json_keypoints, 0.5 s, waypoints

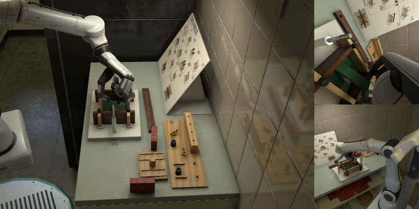R 514 -120 100, -42 -46 -78, 86 -46 -20, 12, tips 25 43 154, 25 89 156, 9 64 89, -14 60 80, -31 59 73. Base. Camera 204 -1141 950, 34 70 -62, 91 -41 3
{"arm": {"points": [565.3, -65.0, 193.3, 500.4, -112.2, 102.7, 528.3, -127.3, 96.4], "thumb": [25.1, 42.9, 154.4], "index": [24.8, 89.2, 156.0], "middle": [9.0, 64.1, 89.4], "ring": [-14.0, 60.1, 80.0], "little": [-30.8, 59.1, 72.7]}, "base": [0.0, 0.0, 0.000]}

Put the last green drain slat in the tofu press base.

{"arm": {"points": [560.8, -67.0, 192.9, 512.5, -120.1, 96.2, 530.5, -128.3, 93.8], "thumb": [26.6, 61.6, 146.8], "index": [28.0, 71.3, 147.5], "middle": [9.1, 64.2, 89.4], "ring": [-14.2, 60.5, 79.6], "little": [-30.2, 59.1, 72.7]}}
